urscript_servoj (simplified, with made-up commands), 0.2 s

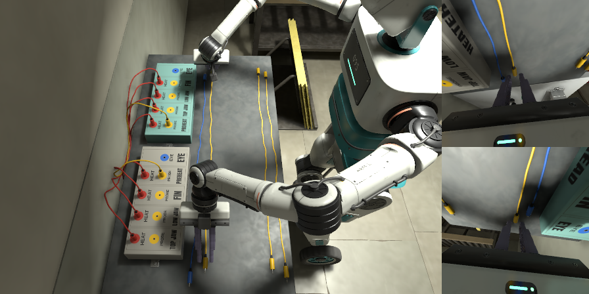R joints 97 27 -126 75 -99 86 -41, 543 -349 42, 0 -57 -82, 100 1 0, 22. L joints 97 36 -125 78 -104 85 -45, 532 419 42, -1 57 -82, -100 -2 0, 22. Torso joints 387. Base. Camera 490 661 971, 1 -55 -83, -100 -3 1
right: servoj([1.7013, 0.4638, -2.2006, 1.3147, -1.7212, 1.5008, -0.7134])
right: rq_move(212)
left: servoj([1.6924, 0.6347, -2.1766, 1.3536, -1.8123, 1.4895, -0.7822])
left: rq_move(212)
set_torso([0.387])
set_base([0.000, 0.000, 0.0000])

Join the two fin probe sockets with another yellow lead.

right: servoj([1.6751, 0.4576, -2.2052, 1.2986, -1.7324, 1.4820, -0.7073])
left: servoj([1.6668, 0.6262, -2.1793, 1.3332, -1.8204, 1.4694, -0.7795])
